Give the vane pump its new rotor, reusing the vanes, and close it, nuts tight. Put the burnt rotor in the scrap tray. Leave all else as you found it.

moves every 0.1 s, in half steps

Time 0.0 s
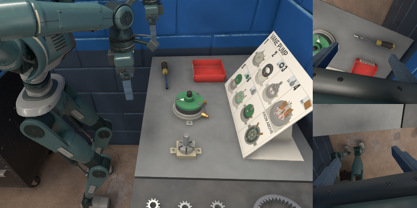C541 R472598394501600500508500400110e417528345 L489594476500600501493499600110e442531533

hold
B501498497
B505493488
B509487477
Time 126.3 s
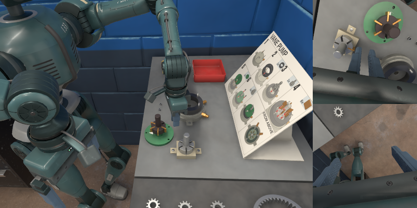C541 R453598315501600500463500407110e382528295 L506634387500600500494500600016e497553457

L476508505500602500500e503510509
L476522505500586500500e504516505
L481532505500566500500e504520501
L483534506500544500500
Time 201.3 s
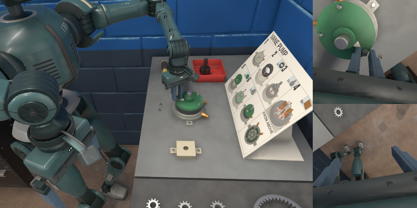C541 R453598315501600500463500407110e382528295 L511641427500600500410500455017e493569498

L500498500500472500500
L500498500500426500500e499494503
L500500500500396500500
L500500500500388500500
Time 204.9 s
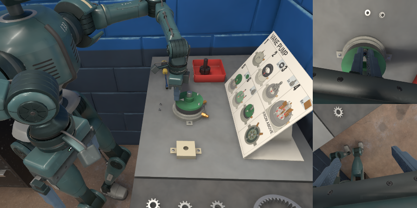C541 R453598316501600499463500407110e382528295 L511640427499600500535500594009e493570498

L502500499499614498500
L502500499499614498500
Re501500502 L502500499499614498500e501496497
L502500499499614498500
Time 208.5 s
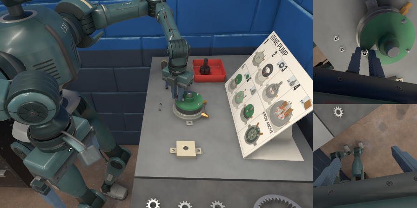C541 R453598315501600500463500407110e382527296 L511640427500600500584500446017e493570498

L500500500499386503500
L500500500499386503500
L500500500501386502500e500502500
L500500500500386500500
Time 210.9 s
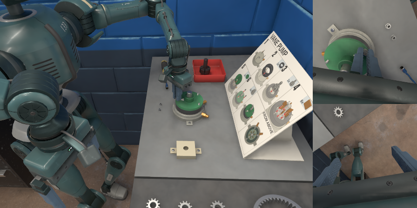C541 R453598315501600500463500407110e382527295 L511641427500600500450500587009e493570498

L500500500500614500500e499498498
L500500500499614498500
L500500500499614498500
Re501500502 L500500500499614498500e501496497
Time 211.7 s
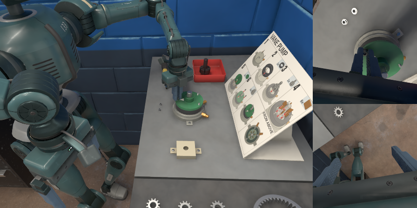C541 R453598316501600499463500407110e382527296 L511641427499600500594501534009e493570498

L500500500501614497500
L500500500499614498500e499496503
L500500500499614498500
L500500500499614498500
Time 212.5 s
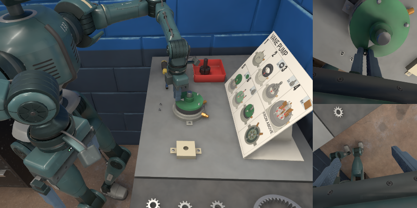C541 R453598316501600500463500407110e382527295 L511641427500600500517500402009e493570498

L500500500499614498500
L500500500499614498500
L500500500499614498500e501494496
L500500500499614498500
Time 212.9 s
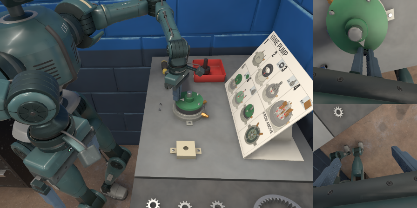C541 R453598315501600500463500407110e382528296 L511641427500600500436500423009e493568498

L500500500500606500500
L500500500500566500500
L500500500500524500500
hold
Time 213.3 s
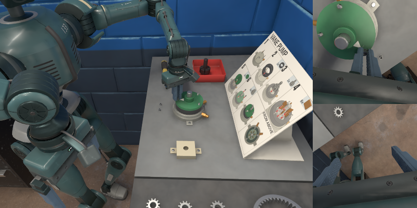C541 R453598315501600500463500407110e382528296 L511641427500600500411500455009e493569498

hold
L500500500500498500510
L500500500500498500508
L500500500500500500500
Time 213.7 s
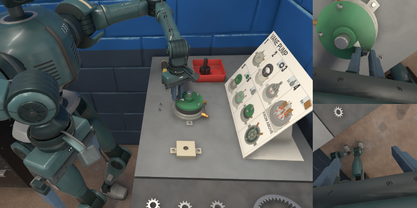C541 R453598315501600500463500407110e382528296 L511641427500600500411500455017e493569498

hold
L500500500500492500500
L500500500500452500500
L500500500500408500500e501500497
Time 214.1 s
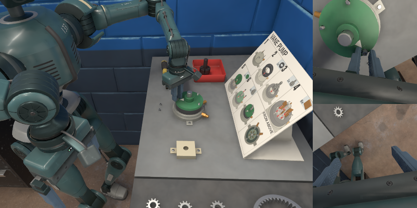C541 R453598315501600500463500407110e382528296 L511641427500600500425500434017e493569498

L500500500500390500500
L500500500501388502500e500498500
L500500500501386502500
L501498497500386500500
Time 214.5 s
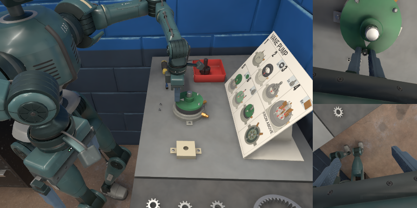C541 R453598315501600500463500407110e382528296 L511641427500600500502500400017e493569498

L500500500500386500500e500498500
L500502500501384502500
L500500500501386502500
L500500500500386500500e500500500
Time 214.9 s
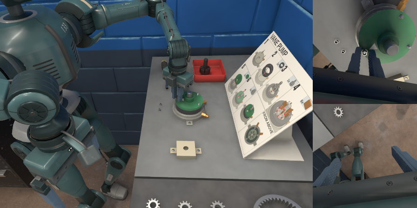C541 R453598315501600500463500407110e382527296 L511641427500600500578500437017e493570498

L500500500500386500500
L500500500500386500500
L500500500500386500500e499498503
L500500500499386503500
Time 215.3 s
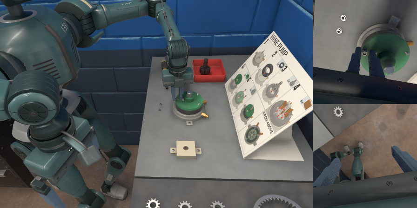C541 R453598316501600500463500407110e382527296 L511641427500600500598500519017e493569498

L500500500499384503500
L500500500501384502500e500498500
L500500500500386500500
L500500500500386500500
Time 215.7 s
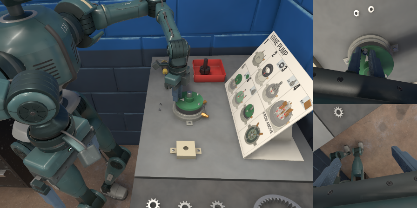C541 R453598315501600500463500407110e382527296 L511641427500600500548500588017e493570498

L498500501501386502500
L500500500501386502500e500500500
L500500500500386500500
L500500500500386500500e499496503
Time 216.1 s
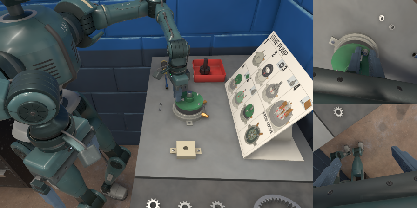C541 R453598315501600500463500407110e382527296 L511641427500600500464500593017e493570498

L501502502500386500500
L502500499500392500483
L500500500498434501500
L500500500498478501500
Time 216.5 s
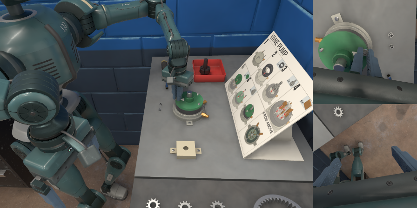C541 R453598315501600500463500407110e382527295 L511641427500600500417500555010e493571498

L500500500500496500500
L500500500500508500500
Re501500502 L500500500500550500500e501494497
L500500500499592498500
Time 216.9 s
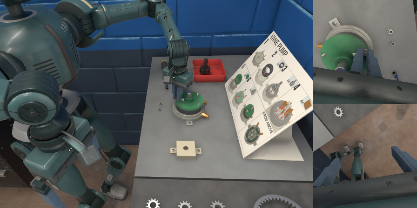C541 R453598316501600500463500407110e382527296 L511641427500600500433500574009e493570498

L500500500499610498500
L500500500500614500500e501496496
L500500500500614500500
L500500500499614498500
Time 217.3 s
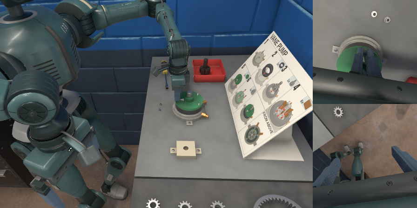C541 R453598315501600500463500407110e382527296 L511641427499600500513500599009e493570498

L500500500499614498500e500498500
L500500500499614498500
L500500500499614498500
Re501500502 L500500500499614498500e501496497
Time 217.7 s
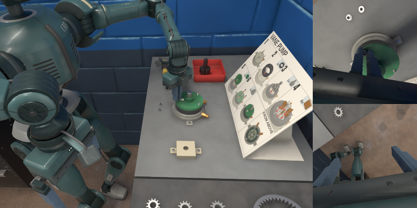C541 R453598316501600500463500407110e382527296 L511641427500600500584500554009e493570498

Re499506498 L500500500500616500500
L500500500502616499500
L500500500501614497500
L500500500499614498500e499496503
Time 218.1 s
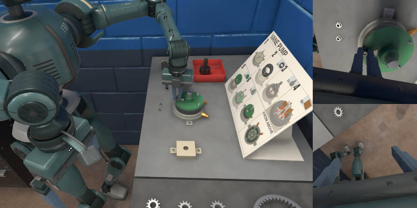C541 R453598315501600500463500407110e382528295 L511641427500600500595500470009e493570498

L500500500499614498500
L500500500500614500500
L500500500500614500500e500494500
L500500500499614498500
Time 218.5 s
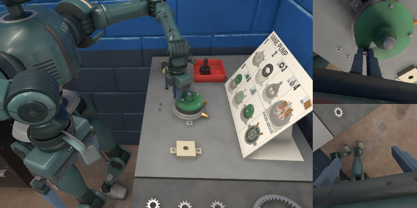C541 R453598315501600500463500407110e382528295 L511641427500600500539500408009e493569498

L500500500499614498500
L500500500499614498500
L500500500499614498500e499496503
L500500500499614498500
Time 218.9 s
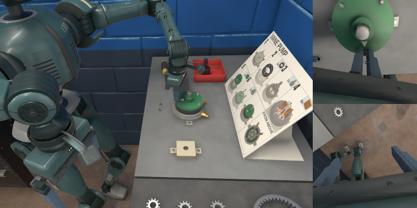C541 R453598315501600500463500407110e382528295 L511641427500600500454500411009e493569498

L500500500500614500500
L500500500500608500500e500500500
L500500500500566500500
L500500500500522500500
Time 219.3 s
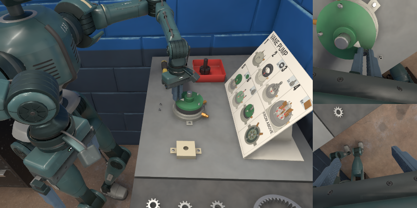C541 R453598315501600500463500407110e382527295 L511641427500600500411500454009e493569498

hold
L500500500500500500500
L500500500500500500510
L500500500500500500508
hold
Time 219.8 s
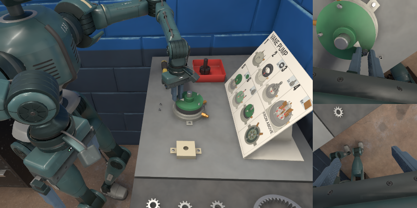C541 R453598315501600500463500407110e382528295 L511641427500600500411500455018e493569498

hold
L500500500500492500500
L500500500500454500500
L500500500500412500500e500500500
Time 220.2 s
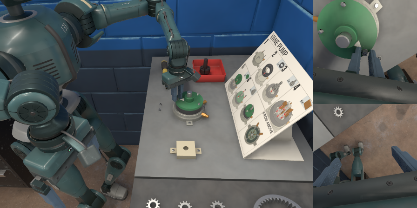C541 R453598315501600500463500407110e382528295 L511641427500600500419500442017e493569498

L500500500500394500500
L500500500500392500500e500498500
L500500500501390502500
L502498499501390502500
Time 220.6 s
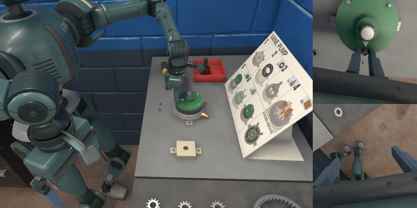C541 R453598315501600500463500407110e382527295 L511641427500600500487500401017e493569498

L500500500500390500500e499498503
L500500500500392500500
L500500500500390500500
L500500500501390502500e501500497
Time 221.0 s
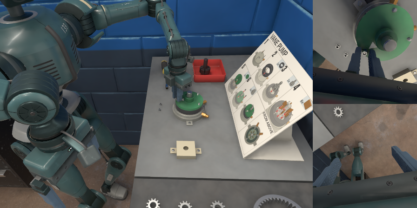C541 R453598315501600500463500407110e382528295 L511641427500600500565500424017e493570498

L500500500499390503500
L500500500500390500500
L500502500500390500500e499500503
L500500500500392500500
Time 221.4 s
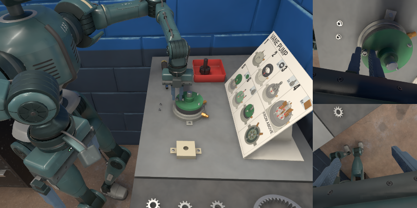C541 R453598316501600500463500407110e382528295 L511641427500600500600500498017e493570498

L500498500501392502500
L500500500499390503500e500500500
L500502500500390500500
L500500500500390500500
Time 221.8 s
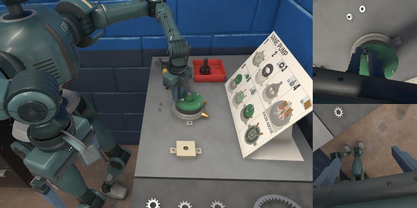C541 R453598316501600499463500407110e382527295 L511641427500600500568500573017e493570498

L499500498500390500500e499500503
L500500500501398502483
L500500500499438503500
L500500500500478500500
